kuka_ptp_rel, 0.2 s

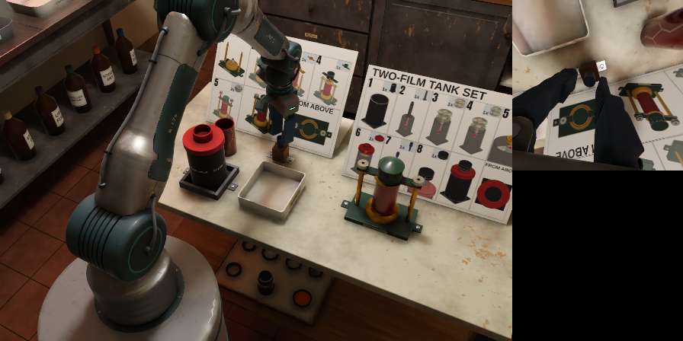R joints 1 42 95 5 42 26, 625 4 91, 2 6 -100, 51 86 7, 34. Torso joints 243. Base. Camera -276 -473 945, 61 37 -70, 49 -87 -5

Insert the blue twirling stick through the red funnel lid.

PTP_REL {A1 0.02, A2 0.60, A3 0.78, A4 -0.15, A5 -1.71, A6 -0.04}
